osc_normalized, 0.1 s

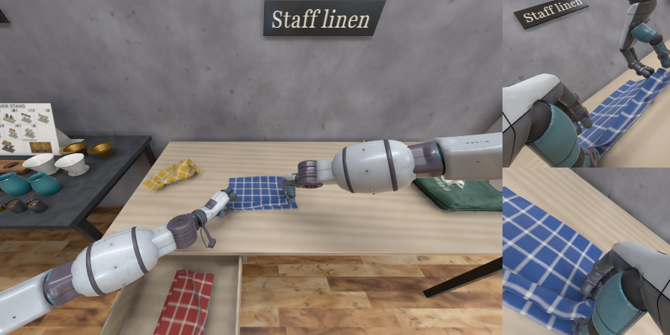R 717 -176 840, -8 -1 -100, 100 4 -8, 40, tips 21 28 153, 30 88 155, 6 88 154. L 672 94 838, 53 -30 -79, -69 39 -61, 32, tips 21 -32 153, 30 -84 154, 6 -84 154. Base. Head 0 40. Camera 198 0 1458, 76 0 -65, 0 -100 0

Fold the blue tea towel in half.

[-0.003, 0.000, 0.039, 0.002, -0.003, 0.029, 0.32, 0.000, 0.000, 0.000, 0.000, 0.000, 0.000, 0.000, 0.000, 0.000, -0.048, 0.027, 0.009, 0.000, 0.001, -0.013, 0.46, 0.000, 0.000, 0.000, 0.000, 0.000, 0.000, 0.000, 0.000, 0.000, 0.000, 0.000, 0.000, 0.000, 0.000]
